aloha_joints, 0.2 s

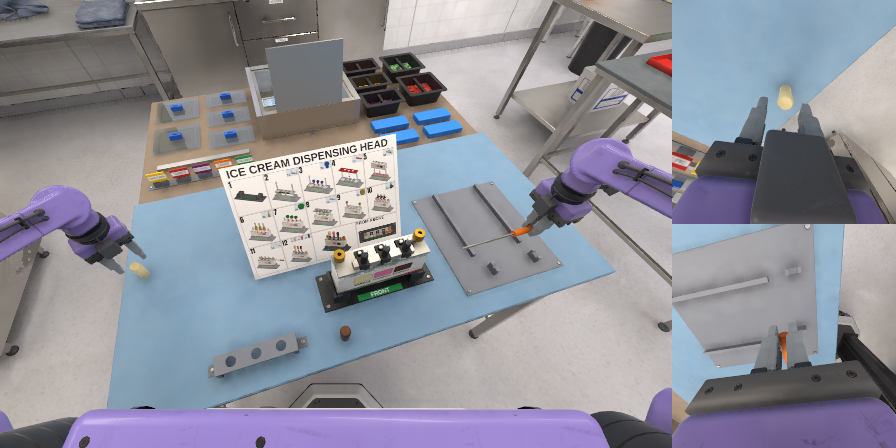R joints 114 72 51 88 -56 -88 -68, 504 -472 138, 0 -1 -100, -96 -29 0, 13. L joints 101 83 59 92 -65 -83 -100, 447 509 76, -1 0 -100, -73 68 0, 45. Torso joints 813. Base. Head 0 55. Camera 123 0 694, 57 0 -82, 0 -100 0
[1.755, 1.445, 1.036, 1.612, -1.140, -1.451, -1.742, 0.48, 1.985, 1.249, 0.896, 1.535, -0.981, -1.543, -1.184, 0.14, 0.813, 0.000, 0.000, 0.000, 0.001, 0.958]

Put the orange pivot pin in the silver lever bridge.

[1.755, 1.445, 1.036, 1.612, -1.141, -1.451, -1.742, 0.48, 2.062, 1.213, 0.895, 1.673, -0.945, -1.601, -1.008, 0.00, 0.813, 0.000, 0.000, 0.000, 0.001, 0.955]
